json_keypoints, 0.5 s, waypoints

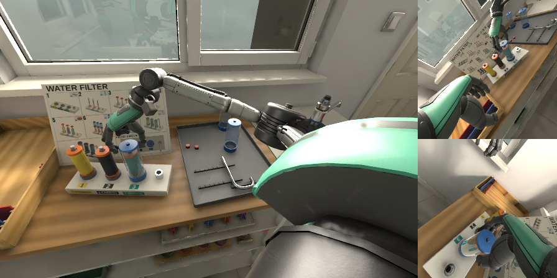R 529 -186 174, 0 -1 -100, 49 87 -1, 61, tips 15 8 124, 24 85 125, 6 84 125, -10 40 63, -21 39 58. L 496 154 262, -1 0 -100, -58 81 0, 50, tips 15 -14 124, 21 -79 125, 4 -79 125, -12 -80 122, -27 -82 109. Base. Head -45 37. Camera 93 -62 543, 52 -57 -64, -71 -70 5
{"right": {"points": [529.2, -185.1, 293.9, 509.4, -221.6, 174.3, 548.8, -151.0, 173.5], "thumb": [14.6, 8.5, 124.2], "index": [23.9, 84.6, 125.5], "middle": [5.8, 84.2, 125.1], "ring": [-9.6, 40.1, 63.5], "little": [-21.3, 39.0, 58.4]}, "left": {"points": [497.2, 154.5, 381.6, 475.7, 182.4, 261.7, 516.3, 125.6, 261.6], "thumb": [15.0, -14.4, 124.3], "index": [21.0, -79.2, 125.2], "middle": [4.0, -79.3, 125.4], "ring": [-12.4, -80.3, 121.6], "little": [-27.2, -81.7, 109.4]}, "base": [0.0, 0.0, 0.000], "head": [-0.792, 0.643]}

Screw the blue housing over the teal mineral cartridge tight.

{"right": {"points": [529.3, -186.2, 294.6, 547.0, -217.7, 174.7, 513.1, -154.8, 174.5], "thumb": [14.6, 14.5, 124.2], "index": [23.9, 79.6, 125.5], "middle": [5.8, 79.2, 125.1], "ring": [-9.6, 40.0, 66.1], "little": [-21.3, 38.8, 59.6]}, "left": {"points": [497.1, 155.4, 382.0, 475.4, 183.4, 262.1, 516.2, 126.3, 261.9], "thumb": [15.2, -14.1, 124.3], "index": [21.0, -78.8, 125.7], "middle": [4.1, -79.9, 125.3], "little": [-27.5, -82.2, 109.2]}, "base": [-0.1, 0.4, 0.001], "head": [-0.789, 0.643]}
